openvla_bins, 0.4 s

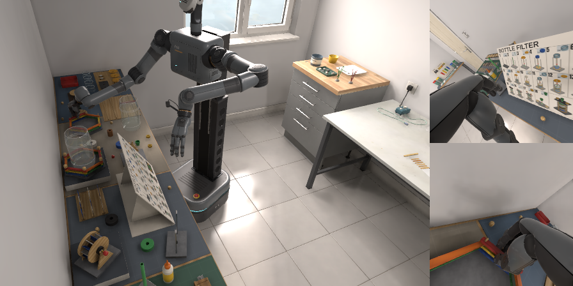R -882 -173 1947, -6 78 62, -80 -41 44, 4, tips 17 36 123, 24 57 125, 6 56 125, -14 43 56. L -169 11 1409, -5 80 60, 16 -59 79, 96, tips 17 13 122, 29 -106 123, 6 -107 125, -18 -107 121. Base. Camera 1143, 6 -79 -61

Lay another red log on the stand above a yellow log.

128 128 128 128 128 128 20 124 102 140 129 143 135 128 142 135 128 128 128 128 128 128 128 128 128 255 128 128 128 128 128 128 128 128 128 128 128 128 128 128 128
